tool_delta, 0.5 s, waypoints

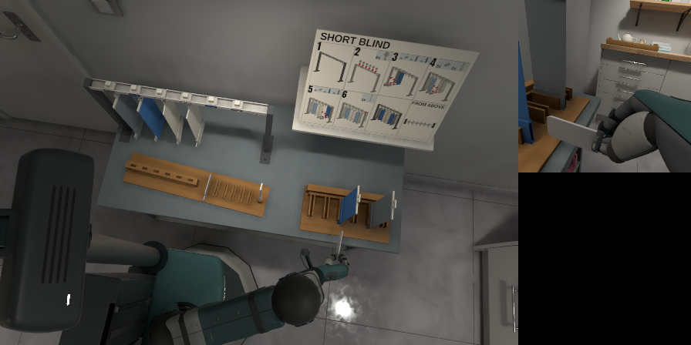R 285 1252 53, 26 81 52, 96 -14 -25, 0, tips 15 42 124, 21 54 125, 5 53 125. Base. Camera 1316, 1 96 27, 100 -1 0

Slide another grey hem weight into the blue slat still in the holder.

R502493510500500500501t505541474i498472483m501485491
